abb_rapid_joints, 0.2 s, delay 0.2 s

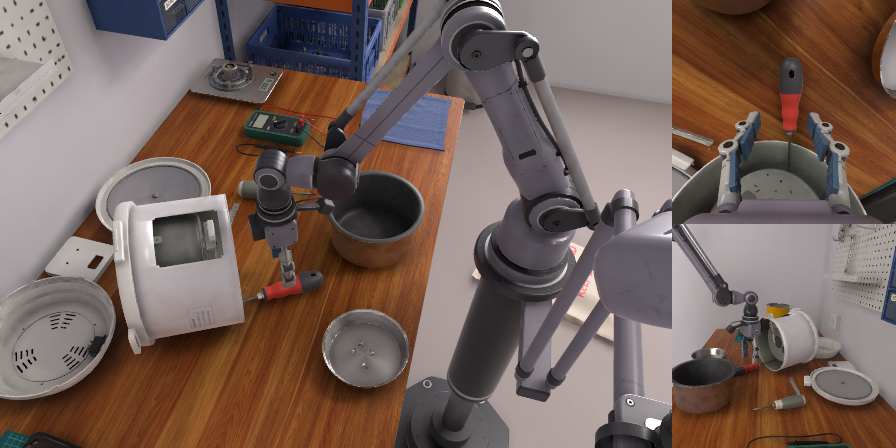R joints -11 33 147 1 90 -24, 417 82 75, 0 1 -100, -57 82 1, 63. Camera 162 634 868, 18 -64 -75, -96 -27 0
MoveAbsJ [-10.8,32.6,146.8,0.7,90.1,-24.1], vmax, fine, tool0;
g_MoveTo 63.0;

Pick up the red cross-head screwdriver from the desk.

MoveAbsJ [-11.3,33.3,147.9,0.4,89.8,-25.9], vmax, fine, tool0;
